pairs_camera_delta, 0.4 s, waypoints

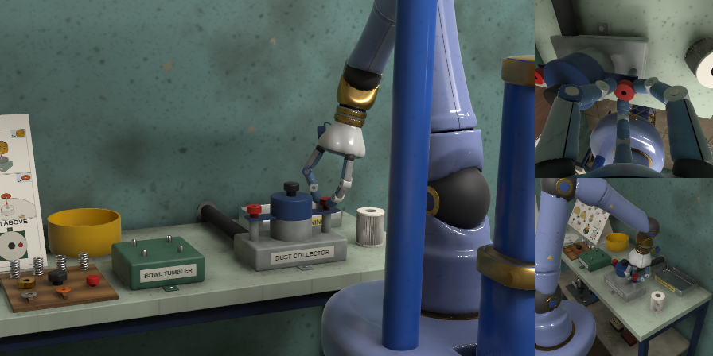R 115 40 1713, -26 96 11, 96 27 -6, 22, tips 0 -19 146, 17 12 146, -16 7 145. Base. Camera 521, 1 -98 -22

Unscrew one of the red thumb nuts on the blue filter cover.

position x=+0 y=+0 z=+2 rotation rx=+14.7 ry=-53.4 rz=-6.1 grip=-15 thumb thumb_x=+0 thumb_y=+6 thumb_z=-2 index index_x=-7 index_y=-9 index_z=-4 middle middle_x=+10 middle_y=-1 middle_z=-4 | base forward=+0 left=+0 turn_left=+0.0
